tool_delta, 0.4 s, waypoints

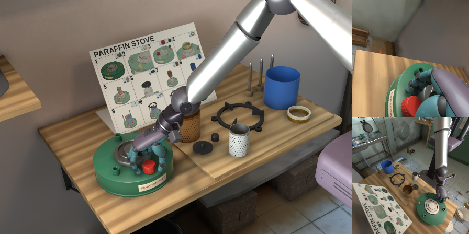R -106 786 919, 3 100 0, -100 3 3, 46, tips 15 16 125, 24 77 125, 7 77 126, -10 40 66, -21 39 60. Base. Camera 868, -2 56 83, 100 4 0

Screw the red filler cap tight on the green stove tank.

R493502493498499416500t500500500i500500500m500501500r500500500l500500500 B500500500
